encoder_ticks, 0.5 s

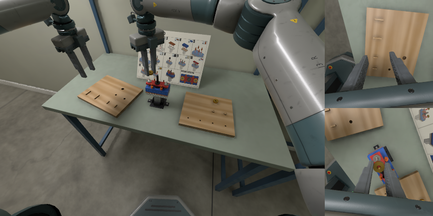R joints 106 1 -97 68 -73 90 -154, 657 79 1050, -1 0 -100, 64 -77 0, 26. L joints 107 49 -100 86 101 -94 112, 655 374 1046, 0 0 -100, 97 -24 0, 52. Torso joints 677. Base. Head 2 49. Camera 134 6 1399, 65 2 -76, 3 -100 0
3251,2062,940,2818,1220,3070,295,26,3270,2611,913,3030,3196,978,3326,52,677,0,0,2048,2069,2606

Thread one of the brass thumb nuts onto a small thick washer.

3237,2052,936,2817,1209,3054,301,0,3270,2611,913,3030,3197,978,3326,52,677,0,0,2048,2069,2606
